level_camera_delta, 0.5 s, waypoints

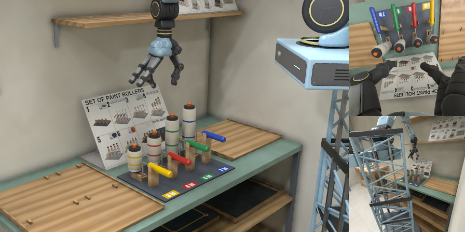R -35 396 1614, 0 100 0, -83 0 -55, 70, tips 0 -47 175, 30 125 157, 0 46 177, -30 125 157. Base. Camera 750, 0 32 95, 100 -1 0

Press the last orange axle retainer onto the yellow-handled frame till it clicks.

done
